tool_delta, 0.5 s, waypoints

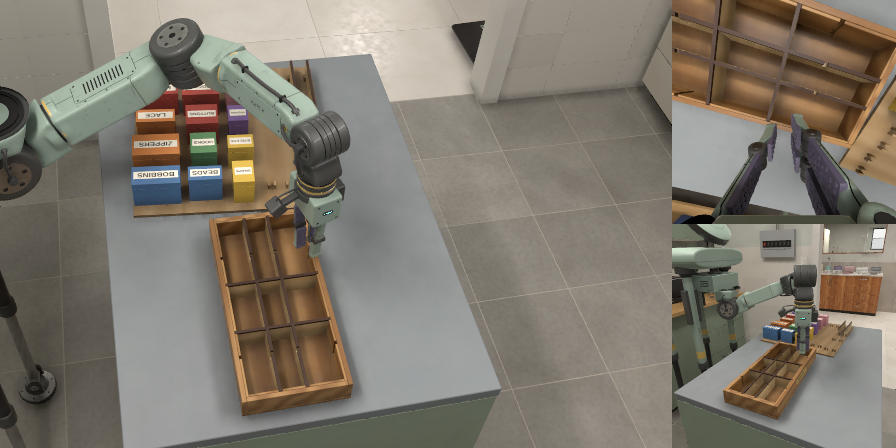R 51 1153 928, 0 100 -1, -49 1 87, 18. Base. Camera 2136, 6 76 64, 100 -8 0

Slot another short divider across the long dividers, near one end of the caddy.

R410666499499500450500 B500500500
